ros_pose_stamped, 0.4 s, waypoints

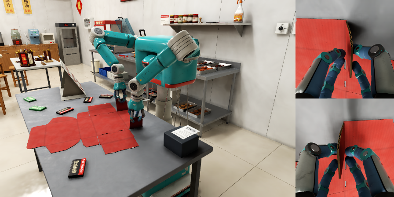R 316 -64 68, 4 22 -97, 84 52 15, 17, tips 0 -21 123, 10 0 124, 0 10 124, -23 0 123. L 381 215 69, -4 -22 -97, -54 83 -16, 17, tips 0 22 123, 7 0 124, 0 -9 124, -24 0 123. Base. Camera 882 1049 547, -54 -77 -35, -82 58 -1
right_pose: {position: {x: 0.3157, y: -0.0639, z: 0.0683}, orientation: {x: -0.477, y: -0.872, z: -0.107, w: 0.034}}
right_gripper: {position: 0.0175}
right_thumb: {thumb_x: 0.0000, thumb_y: -0.0207, thumb_z: 0.1228}
right_index: {index_x: 0.0102, index_y: 0.0000, index_z: 0.1236}
right_middle: {middle_x: 0.0000, middle_y: 0.0102, middle_z: 0.1236}
right_ring: {ring_x: -0.0227, ring_y: 0.0000, ring_z: 0.1229}
left_pose: {position: {x: 0.3807, y: 0.2146, z: 0.0687}, orientation: {x: 0.278, y: -0.954, z: 0.100, w: 0.051}}
left_gripper: {position: 0.0173}
left_thumb: {thumb_x: 0.0000, thumb_y: 0.0216, thumb_z: 0.1234}
left_index: {index_x: 0.0075, index_y: 0.0000, index_z: 0.1244}
left_middle: {middle_x: 0.0000, middle_y: -0.0091, middle_z: 0.1240}
left_ring: {ring_x: -0.0243, ring_y: 0.0000, ring_z: 0.1233}
base: {forward: 0.0000, left: 0.0000, turn_left: 0.000}

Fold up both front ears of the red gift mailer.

right_pose: {position: {x: 0.3146, y: -0.0668, z: 0.0671}, orientation: {x: -0.478, y: -0.874, z: -0.083, w: 0.025}}
right_gripper: {position: 0.0048}
right_thumb: {thumb_x: 0.0000, thumb_y: -0.0147, thumb_z: 0.1208}
right_index: {index_x: -0.0013, index_y: 0.0000, index_z: 0.1185}
right_middle: {middle_x: 0.0000, middle_y: -0.0013, middle_z: 0.1185}
right_ring: {ring_x: -0.0137, ring_y: 0.0000, ring_z: 0.1199}
left_pose: {position: {x: 0.3817, y: 0.2166, z: 0.0673}, orientation: {x: 0.279, y: -0.956, z: 0.079, w: 0.038}}
left_gripper: {position: 0.0000}
left_thumb: {thumb_x: 0.0000, thumb_y: 0.0085, thumb_z: 0.1174}
left_index: {index_x: -0.0126, index_y: 0.0000, index_z: 0.1116}
left_middle: {middle_x: 0.0000, middle_y: 0.0100, middle_z: 0.1117}
left_ring: {ring_x: -0.0052, ring_y: 0.0000, ring_z: 0.1152}
